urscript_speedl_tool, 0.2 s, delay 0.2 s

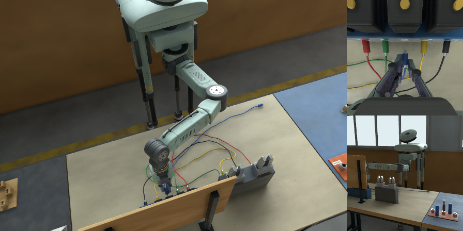R -82 1035 391, 5 98 -18, -95 0 -31, 13. Base. Camera 1099, -4 80 59, 100 4 0

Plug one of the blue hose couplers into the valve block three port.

speedl(in_tool([0.043, -0.003, 0.006, 0.05, 0.00, -0.03]), a=5)
rq_move(255)
set_base([0.000, 0.000, 0.00])
